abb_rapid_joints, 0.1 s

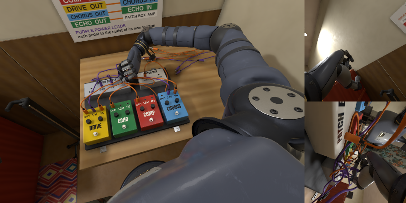R joints 73 50 -90 75 -21 83 1, 511 -153 106, 25 90 -35, -96 29 5, 0, tips 19 35 107, 21 56 108, 7 45 63, -10 43 56, -22 42 51. L joints -1 65 -13 139 153 49 -98, 521 285 228, 86 0 -50, -50 0 -86, 33, tips 15 -13 110, 15 -80 110, 7 -43 74, -10 -40 66, -21 -39 60. Torso joints 655. Base. Head -36 58. Camera 106 -40 532, 43 -31 -85, -59 -81 0
T_ROB_R: MoveAbsJ [72.7,50.3,-89.7,75.2,-20.7,83.1,0.8], vmax, fine, tool0;
T_ROB_R: g_MoveTo 0.0;
T_ROB_R: Set_thumb [19.1,35.3,106.7];
T_ROB_R: Set_index [21.1,55.5,108.4];
T_ROB_R: Set_middle [6.6,44.5,62.9];
T_ROB_R: Set_ring [-10.1,42.7,56.2];
T_ROB_R: Set_little [-22.0,41.6,51.1];
T_ROB_L: MoveAbsJ [-1.3,64.6,-12.8,139.2,152.7,48.8,-97.7], vmax, fine, tool0;
T_ROB_L: g_MoveTo 33.4;
T_ROB_L: Set_thumb [14.9,-13.2,109.7];
T_ROB_L: Set_index [15.2,-80.1,110.4];
T_ROB_L: Set_middle [6.6,-43.1,74.0];
T_ROB_L: Set_ring [-9.9,-40.3,66.2];
T_ROB_L: Set_little [-21.5,-38.9,59.7];
Set_torso [655.0];
Set_base [0.0,0.0,0.0];
Set_head [-36.1,58.2];

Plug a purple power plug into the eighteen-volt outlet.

T_ROB_R: MoveAbsJ [74.1,48.8,-91.7,73.0,-19.5,83.5,0.0], vmax, fine, tool0;
T_ROB_R: Set_thumb [19.3,45.5,101.3];
T_ROB_R: Set_index [20.9,46.3,102.8];
T_ROB_R: Set_middle [6.5,44.6,62.9];
T_ROB_R: Set_ring [-10.2,42.9,56.0];
T_ROB_R: Set_little [-21.6,41.5,51.0];
T_ROB_L: MoveAbsJ [-1.4,64.6,-12.8,139.1,152.6,48.7,-97.6], vmax, fine, tool0;
T_ROB_L: g_MoveTo 34.0;
T_ROB_L: Set_thumb [15.0,-13.3,109.8];
T_ROB_L: Set_index [14.7,-80.7,110.2];
T_ROB_L: Set_middle [6.6,-43.1,74.1];
T_ROB_L: Set_ring [-10.0,-40.2,65.7];
T_ROB_L: Set_little [-21.4,-39.1,59.8];
Set_head [-36.0,58.1];
